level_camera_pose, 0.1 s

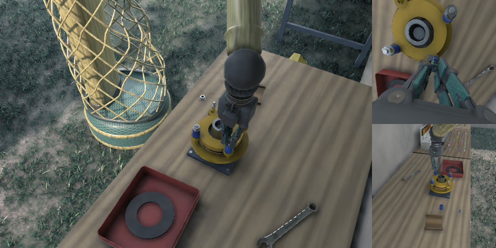R 121 649 495, 0 100 0, 86 0 -51, 13. Camera 815, 0 77 64, 100 0 0
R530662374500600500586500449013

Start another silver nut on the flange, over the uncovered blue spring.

R530664374500600500586500449000
